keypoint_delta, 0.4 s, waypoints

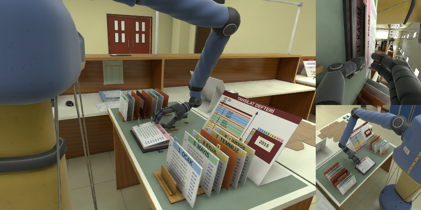R 17 472 1039, -84 41 -35, -37 -91 -16, 14, tips 0 -19 176, 15 17 178, -15 18 178. Base. Camera 1333, 1 33 94, 100 -3 0

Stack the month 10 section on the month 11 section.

R506478492537552517514545507t500493501i500503500m500503500 B500500500
